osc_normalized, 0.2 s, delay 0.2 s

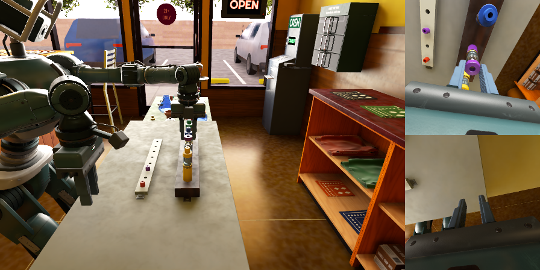R 374 -419 185, 0 0 -100, 0 -100 0, 26. L 568 -56 159, 0 0 -100, 100 6 0, 29. Base. Camera 591 -853 506, 3 92 -40, 100 -3 2

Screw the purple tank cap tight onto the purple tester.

[0.000, 0.000, 0.000, 0.000, 0.000, 0.000, 0.53, 0.000, 0.000, -0.038, 0.000, 0.000, 0.000, 0.66, 0.000, 0.000, 0.000]
